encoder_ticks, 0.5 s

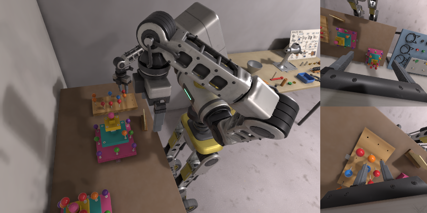R joints 73 87 -91 106 88 -75 -27, 337 -431 129, -6 6 -100, -71 70 8, 36. L joints 166 30 -130 78 148 -112 36, 345 209 606, 0 0 -100, 0 100 0, 110. Torso joints 463. Base. Camera 451 529 962, -27 -65 -71, -95 29 9
2877,3035,1008,3251,3053,1199,1741,36,3932,2384,568,2938,3728,775,2463,110,463,0,0,2048

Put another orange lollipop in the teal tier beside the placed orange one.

2816,3005,975,3202,3032,1293,1704,36,3932,2385,568,2938,3728,775,2463,110,463,0,0,2048
